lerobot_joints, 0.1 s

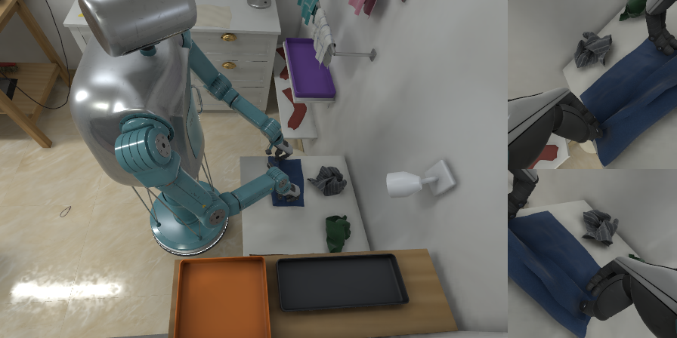R joints 27 11 -40 71 6 -60 38, 487 -128 24, -17 0 -98, 98 0 -17, 20, tips 15 29 124, 21 65 125, 4 64 125. L joints 32 7 -49 66 6 -61 47, 486 74 25, -18 0 -98, -98 1 18, 0, tips 13 -37 125, 17 -51 125, 5 -52 126. Torso joints 366. Base. Camera 239 -595 1079, 10 50 -86, 99 -7 8
{"right_j1.pos": 26.6, "right_j2.pos": 11.1, "right_j3.pos": -39.7, "right_j4.pos": 71.4, "right_j5.pos": 5.9, "right_j6.pos": -60.4, "right_j7.pos": 38.0, "right_grip.pos": 21, "right_thumb_x.pos": 15.0, "right_thumb_y.pos": 29.1, "right_thumb_z.pos": 124.2, "right_index_x.pos": 20.8, "right_index_y.pos": 64.7, "right_index_z.pos": 125.3, "right_middle_x.pos": 4.2, "right_middle_y.pos": 64.3, "right_middle_z.pos": 125.0, "left_j1.pos": 31.9, "left_j2.pos": 7.1, "left_j3.pos": -49.5, "left_j4.pos": 66.4, "left_j5.pos": 5.6, "left_j6.pos": -61.1, "left_j7.pos": 46.7, "left_grip.pos": 0, "left_thumb_x.pos": 13.2, "left_thumb_y.pos": -37.4, "left_thumb_z.pos": 125.5, "left_index_x.pos": 16.9, "left_index_y.pos": -51.0, "left_index_z.pos": 125.5, "left_middle_x.pos": 5.2, "left_middle_y.pos": -51.9, "left_middle_z.pos": 126.1, "t1.pos": 366.2, "forward.pos": 0.0, "left.pos": 0.0, "turn_left.pos": 0.0}

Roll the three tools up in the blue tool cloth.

{"right_j1.pos": 26.3, "right_j2.pos": 11.4, "right_j3.pos": -39.7, "right_j4.pos": 73.0, "right_j5.pos": 5.4, "right_j6.pos": -61.3, "right_j7.pos": 38.3, "right_grip.pos": 22, "right_thumb_x.pos": 15.3, "right_thumb_y.pos": 28.6, "right_thumb_z.pos": 124.6, "right_index_x.pos": 20.8, "right_index_y.pos": 64.4, "right_index_z.pos": 125.2, "right_middle_x.pos": 4.2, "right_middle_y.pos": 64.7, "right_middle_z.pos": 125.8, "left_j1.pos": 31.9, "left_j2.pos": 7.1, "left_j3.pos": -49.5, "left_j4.pos": 66.4, "left_j5.pos": 5.6, "left_j6.pos": -61.0, "left_j7.pos": 46.7, "left_grip.pos": 0, "left_thumb_x.pos": 17.6, "left_thumb_y.pos": -64.0, "left_thumb_z.pos": 114.7, "left_index_x.pos": 19.7, "left_index_y.pos": -35.1, "left_index_z.pos": 118.8, "left_middle_x.pos": 5.1, "left_middle_y.pos": -43.2, "left_middle_z.pos": 120.8, "t1.pos": 366.2, "forward.pos": 0.1, "left.pos": 0.1, "turn_left.pos": 0.0}
